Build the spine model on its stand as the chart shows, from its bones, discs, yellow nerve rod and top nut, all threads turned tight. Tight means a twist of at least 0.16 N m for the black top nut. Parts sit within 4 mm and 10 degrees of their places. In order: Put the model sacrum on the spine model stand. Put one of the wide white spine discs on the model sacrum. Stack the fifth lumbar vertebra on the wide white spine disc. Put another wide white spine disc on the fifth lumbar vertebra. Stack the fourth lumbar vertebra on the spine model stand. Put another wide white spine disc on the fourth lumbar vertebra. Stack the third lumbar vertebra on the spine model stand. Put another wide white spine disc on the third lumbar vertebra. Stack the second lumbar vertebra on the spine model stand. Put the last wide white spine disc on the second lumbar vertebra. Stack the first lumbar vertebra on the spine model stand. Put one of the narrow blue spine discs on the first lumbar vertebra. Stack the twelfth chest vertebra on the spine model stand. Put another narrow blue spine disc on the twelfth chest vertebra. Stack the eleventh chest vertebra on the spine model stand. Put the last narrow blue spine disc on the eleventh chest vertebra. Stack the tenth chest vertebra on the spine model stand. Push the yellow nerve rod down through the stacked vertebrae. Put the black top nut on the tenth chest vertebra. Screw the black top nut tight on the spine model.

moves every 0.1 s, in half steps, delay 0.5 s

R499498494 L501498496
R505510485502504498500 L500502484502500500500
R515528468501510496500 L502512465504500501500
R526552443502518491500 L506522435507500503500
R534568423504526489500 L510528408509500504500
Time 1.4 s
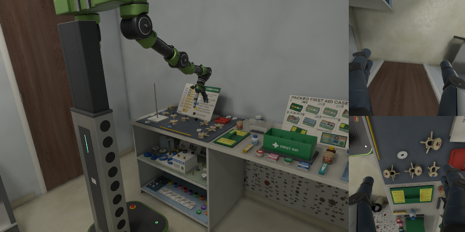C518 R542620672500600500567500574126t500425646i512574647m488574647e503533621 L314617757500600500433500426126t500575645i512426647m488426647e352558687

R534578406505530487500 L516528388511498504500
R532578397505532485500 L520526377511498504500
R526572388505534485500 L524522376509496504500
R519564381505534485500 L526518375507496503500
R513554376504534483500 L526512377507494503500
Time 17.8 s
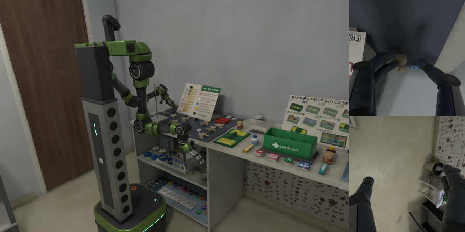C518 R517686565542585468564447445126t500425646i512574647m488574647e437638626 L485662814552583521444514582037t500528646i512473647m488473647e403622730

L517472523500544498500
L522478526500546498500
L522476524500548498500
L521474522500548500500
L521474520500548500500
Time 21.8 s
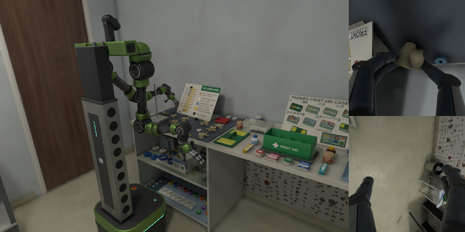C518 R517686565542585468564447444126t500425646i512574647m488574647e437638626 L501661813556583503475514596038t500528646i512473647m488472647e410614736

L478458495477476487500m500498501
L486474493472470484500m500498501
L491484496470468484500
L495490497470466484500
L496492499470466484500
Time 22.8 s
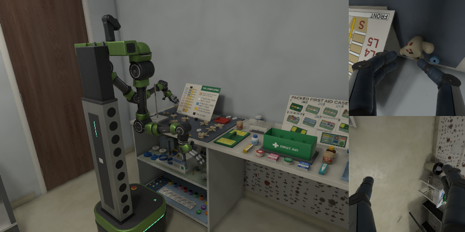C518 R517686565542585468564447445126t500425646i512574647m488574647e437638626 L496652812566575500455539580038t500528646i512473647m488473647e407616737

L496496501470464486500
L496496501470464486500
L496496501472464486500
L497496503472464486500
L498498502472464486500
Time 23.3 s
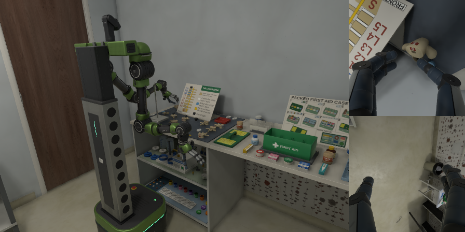C518 R517686565542585468564447445126t500425646i512574647m488574647e437638626 L496651812573568502443560557038t500528646i512473647m488473647e406615738

L500496500472464486500
L500496500472464486500
L500496500472466484500
L502496500472466484500
L502496500472466484500
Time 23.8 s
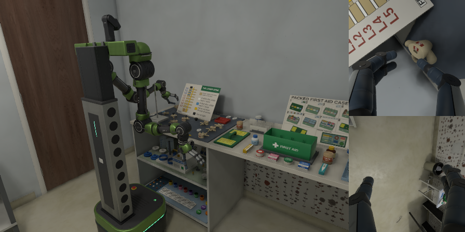C518 R517686565542585468564447445126t500425646i512574647m488574647e437638626 L495650813579561509439575527038t500528646i512473647m488473647e405615739

L503496497472466484500
L502494498470466484500
L502494498470466484500
L502494498470466484500
L502494498470466486500
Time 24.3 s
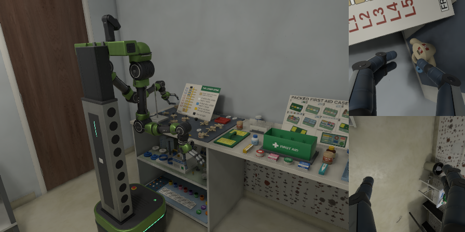C518 R517686565542585468564447445126t500425646i512574647m488574647e437638626 L496650813581555518445583495038t500528646i512473647m488473647e404616740

L500494498468466487500
L500494498468466487500
L497494497466466487500
L497492497467466489500
L498490498469466489500
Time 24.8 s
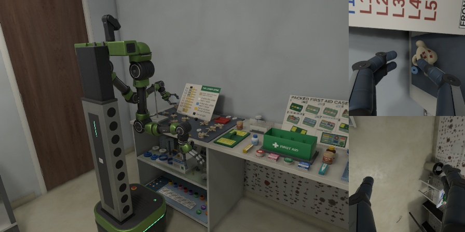C518 R517686565542585468564447445126t500425646i512574647m488574647e437638626 L497649813582551527459584465038t500528646i512473647m488473647e403617739

L500488500469466489500
L498488500469466489500
L498488500469466489500
L496488499471466488500
L498486498470464486500
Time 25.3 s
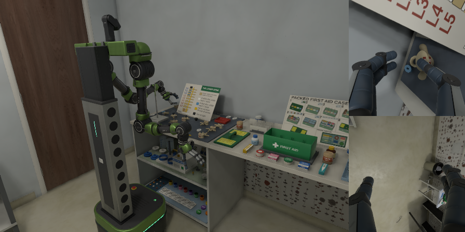C518 R517686565542585468564447445126t500425646i512574647m488574647e437638626 L497648813578552535479575438038t500528646i512473647m488473647e402617739

L498486498470464486500
L498486498470464486500
L498488498470466486500
L498490498470466486500
L500492498470466486500
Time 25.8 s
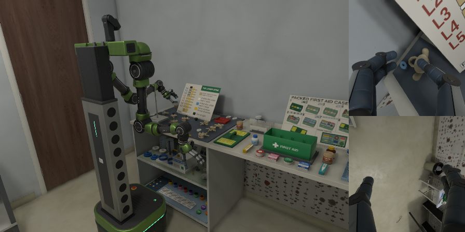C518 R517686565542585468564447445126t500425646i512574647m488574647e437638626 L497646813573554542500561421038t500528646i512473647m488473647e401618738

L502498498468466485500
L506510501470470486500
L512524508475476489500
L512530508484482491500
L508520507
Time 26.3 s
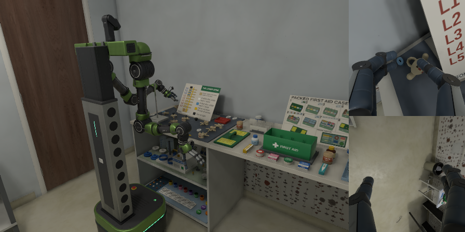C518 R517686565542585468564447445126t500425646i512574647m488574647e437638626 L497644813566558548529540413038t500528646i512473647m488473647e400619737

hold
hold
hold
L498498498508508500500
L497500497517516502500
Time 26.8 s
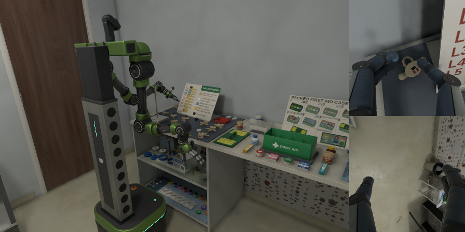C518 R517686565542585468564447445126t500425646i512574647m488574647e437638626 L499647814561562549548521415038t500528646i512473647m488473647e400620737

L497500497525524503500
L497498495531528503500
L497498495535530502500
L497498495536532504500
L497498497536532504500
L497496497536532504500
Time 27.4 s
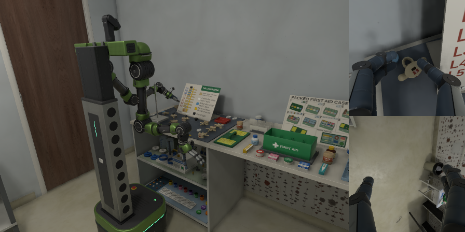C518 R517686565542585468564447445126t500425646i512574647m488574647e437638626 L499648815562560550547522415038t500528646i512473647m488473647e400620736

L497496497535534502500
L497494495535534502500
L497494495535534502500
L495496495535534502500
L495496495535534502500
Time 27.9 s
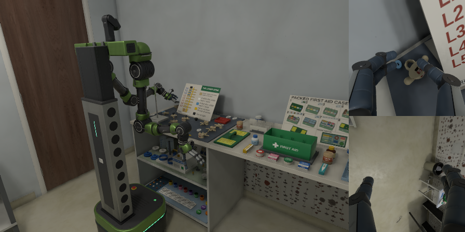C518 R517686565542585468564447445126t500425646i512574647m488574647e437638626 L499648814572549548526545415038t500528646i512473647m488473647e399621736

L495496497535534502500
L495496497535534502500
L493496497535534502500
L493496495535534502500
L493496495536534504500
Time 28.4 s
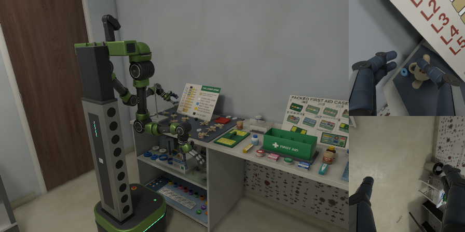C518 R517686565542585468564447445126t500425646i512574647m488574647e437638626 L499647813583539541505567426038t500528646i512473647m488473647e398621736

L491496498536534504500
L491498498534534505500
L489498498534532505500
L490498500534532505500
L490498500536532506500
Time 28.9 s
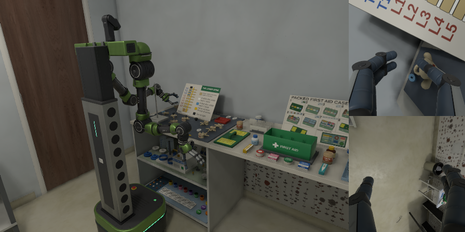C518 R517686565542585468564447445126t500425646i512574647m488574647e437638626 L498646812591531528488583446038t500528646i512473647m488473647e397620737

L490498502536534506500
L490498502536534506500
L491498504536532506500
L491498504537532508500
L491496504537532508500
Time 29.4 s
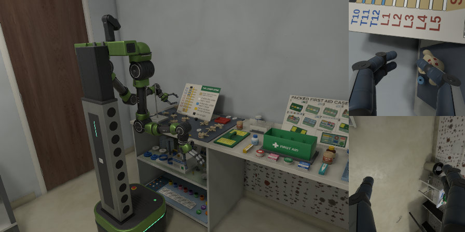C518 R517686565542585468564447445126t500425646i512574647m488574647e437638626 L497646812595529513475593473038t500528646i512473647m488473647e397619739

L491496506537532508500
L493496506537532508500
L493496506537532508500
L495494505537532508500
L495494505537532508500
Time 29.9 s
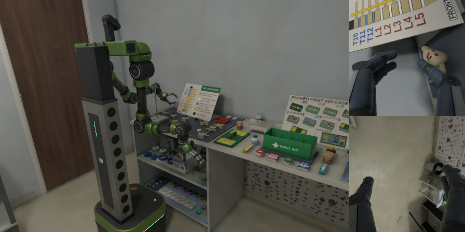C518 R517686565542585468564447445126t500425646i512574647m488574647e437638626 L495646812595532498468595505038t500528646i512473647m488473647e398617742

L495492503535532509500
L495494503535532509500
L495492503535532509500
L497492505535532511500
L497490503535532511500
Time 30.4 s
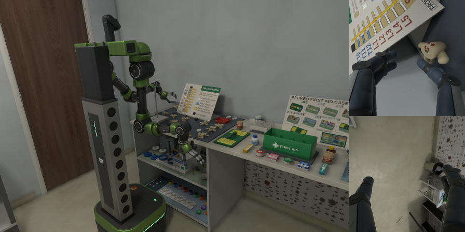C518 R517686565542585468564447445126t500425646i512574647m488574647e437638626 L494646813591538486468588534038t500528646i512473647m488473647e399615744

L497492503535532511500
L497492503535532509500
L497492505535532511500
L497492507535534511500
L499492506535534511500
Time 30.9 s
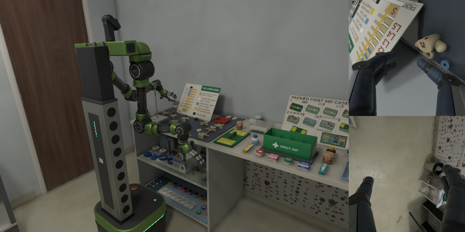C518 R517686565542585468564447445126t500425646i512574647m488574647e437638626 L493645814583550476475572564038t500528646i512473647m488473647e401613746

L497494507535532511500
L499496506534532513500
L500498508534532513500
L502500510536532513500
L506506509536530513500
